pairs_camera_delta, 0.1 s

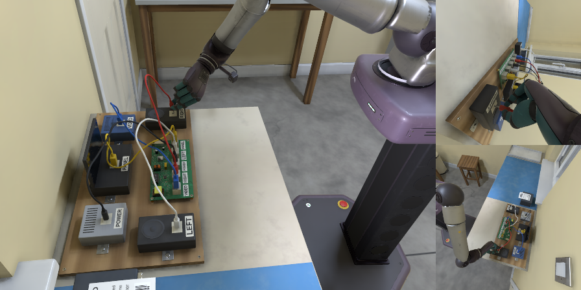R -127 -119 976, -81 49 32, 12 67 -73, 0, tips 14 36 124, 16 57 126, 6 45 63, -10 43 56, -22 42 51. Base. Camera 656, 3 -74 -68

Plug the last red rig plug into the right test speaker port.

position x=+1 y=+2 z=+3 rotation rx=+0.0 ry=+0.1 rz=-0.1 thumb thumb_x=+5 thumb_y=+21 thumb_z=-8 index index_x=+4 index_y=-22 index_z=-10 middle middle_x=+0 middle_y=+0 middle_z=+0 ring ring_x=+0 ring_y=+0 ring_z=+0 little little_x=+0 little_y=+0 little_z=+0 | base forward=+0 left=+0 turn_left=+0.0
